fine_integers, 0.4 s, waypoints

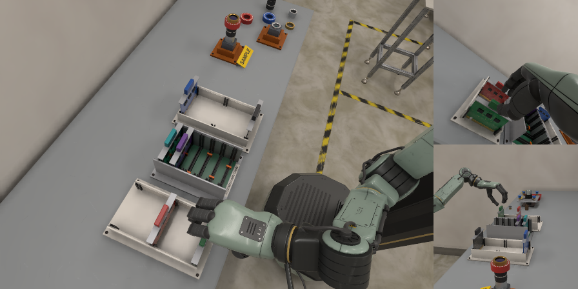R 485 488 143, 40 3 -92, 91 8 40, 33, tips 20 30 148, 27 82 150, 5 83 150, -16 83 145. Camera 470 584 698, 15 -47 -87, -89 -46 9
48507,48788,14283,19096,20877,4313,3332,1967,3028,14833,2706,8236,15029,470,8304,15015,-1616,8337,14541

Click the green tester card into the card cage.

48426,48797,13654,19101,20924,4311,3212,1974,3127,14884,2707,7983,15030,471,8106,15014,-1615,8190,14539
